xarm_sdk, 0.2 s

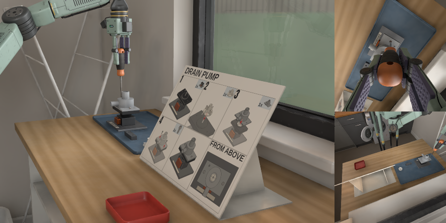R 774 89 248, 0 0 -100, 95 31 0, 31. Base. Camera -21 -1272 403, 58 78 -22, 80 -60 0
arm.set_servo_cartesian([774.1, 88.7, 248.2, 179.9, 0.0, 108.0])
arm.set_gripper_position(217)
base.move(0.0, 0.0, 0.0)

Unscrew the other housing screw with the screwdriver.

arm.set_servo_cartesian([774.9, 88.1, 254.2, 180.1, 0.2, 108.0])
arm.set_gripper_position(2)
base.move(-0.1, 0.0, 0.0)
